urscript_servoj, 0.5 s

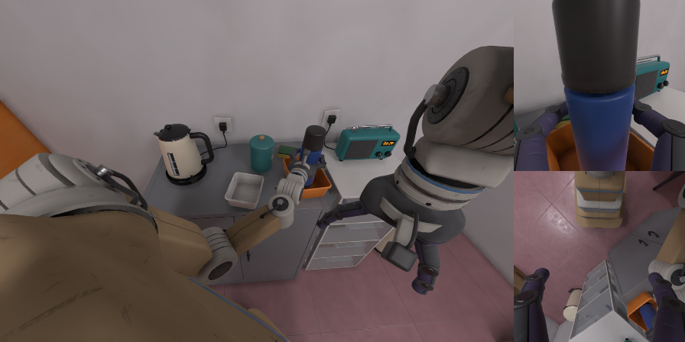R joints 133 -10 -98 93 -71 41 107, 284 9 313, 0 0 -100, 0 100 0, 126, tips 0 -74 146, 0 74 147. L joints 19 -6 -14 80 30 -14 85, 629 270 160, 96 24 -12, 24 -97 0, 66, tips 0 43 146, 0 -40 147. Torso joints 630. Camera 77 55 604, 54 48 -69, 66 -75 0
servoj([2.3209, -0.1695, -1.7019, 1.6299, -1.2363, 0.7147, 1.8738]) # right
rq_move(0) # right
set_thumb([0.000, -0.074, 0.146]) # right
set_index([0.000, 0.074, 0.147]) # right
servoj([0.3237, -0.0984, -0.2384, 1.3895, 0.5171, -0.2387, 1.4854]) # left
rq_move(121) # left
set_thumb([0.000, 0.043, 0.146]) # left
set_index([0.000, -0.040, 0.147]) # left
set_torso([0.630])

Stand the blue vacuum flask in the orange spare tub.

servoj([0.3227, -0.0998, -0.2390, 1.3962, 0.5185, -0.2439, 1.4828]) # left
rq_move(49) # left
set_thumb([0.000, 0.058, 0.146]) # left
set_index([0.000, -0.058, 0.147]) # left
